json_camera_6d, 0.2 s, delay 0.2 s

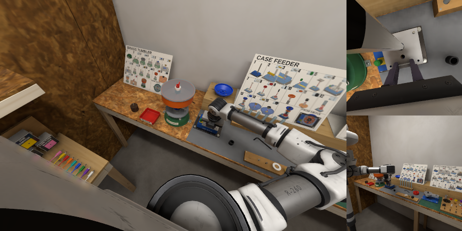R 222 60 752, 12 44 89, 89 34 -29, 29. Base. Camera 674, 0 -64 -77
{"arm": {"position": [0.222, 0.060, 0.752], "rotation": [0.432, -0.830, 0.352, 0.894, 0.344, -0.287], "gripper": 0.029}, "base": [0.000, 0.000, 0.000]}

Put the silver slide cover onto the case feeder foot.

{"arm": {"position": [0.222, 0.061, 0.752], "rotation": [0.432, -0.830, 0.352, 0.894, 0.344, -0.287], "gripper": 0.040}, "base": [0.000, 0.000, 0.000]}
